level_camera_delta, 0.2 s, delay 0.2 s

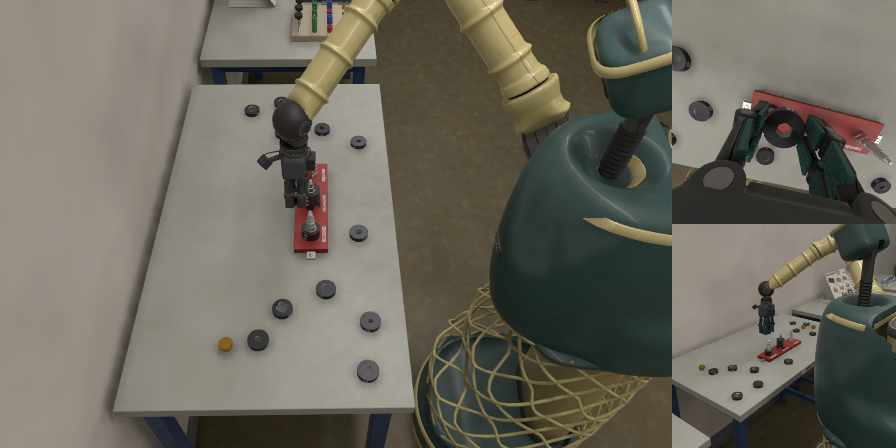R -92 1000 925, -1 100 -1, 2 1 100, 48. Base. Camera 1153, 0 77 64, 100 -1 0

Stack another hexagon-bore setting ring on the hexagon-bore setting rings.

R530508582501496500490 B500500500
